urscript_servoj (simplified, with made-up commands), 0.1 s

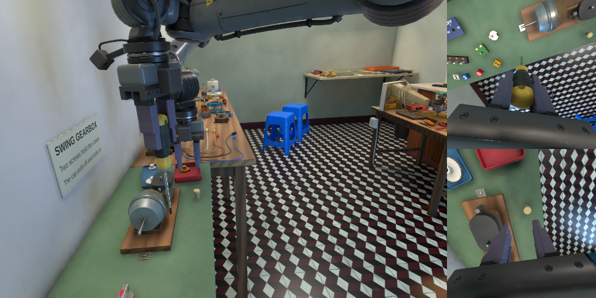R joints 27 11 -85 81 -59 -58 46, 224 14 115, 1 0 -100, -100 -6 -1, 38. L joints -26 25 -25 128 67 -101 120, 230 266 270, -1 0 -100, -46 -89 0, 30. Torso joints 729. Base. Camera 120 704 409, 1 -94 -35, -100 1 -4
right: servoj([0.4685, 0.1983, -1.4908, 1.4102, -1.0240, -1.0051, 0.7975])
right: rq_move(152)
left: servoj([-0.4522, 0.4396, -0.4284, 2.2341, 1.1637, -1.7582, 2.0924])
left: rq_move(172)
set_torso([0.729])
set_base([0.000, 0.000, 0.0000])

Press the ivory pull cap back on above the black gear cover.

right: servoj([0.4604, 0.1960, -1.5705, 1.3439, -0.8718, -0.9597, 0.7120])
right: rq_move(155)
left: rq_move(254)
set_base([0.000, 0.000, -0.0001])
